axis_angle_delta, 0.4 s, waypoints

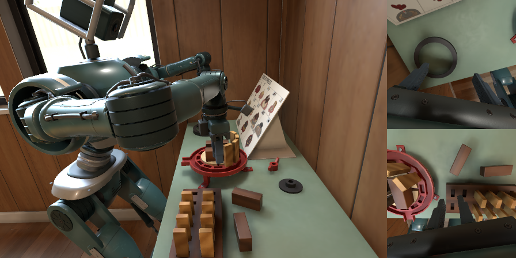R 385 -38 156, 1 0 -100, 39 -92 0, 26. L 258 450 169, 1 -1 -100, -35 -94 1, 91. Base. Camera 487 -607 480, -26 89 -38, 97 24 -10

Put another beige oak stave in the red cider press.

right position: -1.6 -9.3 -3.3; rotation: -0.01 0.02 -1.00 14.9
left position: 0.0 0.0 0.0
base: 0.0 0.0 0.0
